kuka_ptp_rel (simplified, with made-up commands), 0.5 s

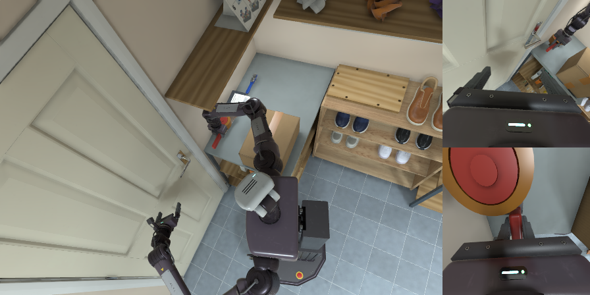R joints 69 78 -89 70 -70 4 12, 420 -573 906, 1 2 -100, -94 34 0, 22. L joints 74 37 -75 91 -45 11 -96, 579 -42 1113, 21 -80 -56, -88 -40 25, 110. Torso joints 816. Base. Camera -21 189 2394, 25 -40 -88, -97 -11 -23

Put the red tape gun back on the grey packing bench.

R: PTP_REL {A1 -5.58, A2 -5.71, A3 -1.44, A4 -8.06, A5 6.77, A6 2.10, A7 -1.19}
R: GRIP(0.0)
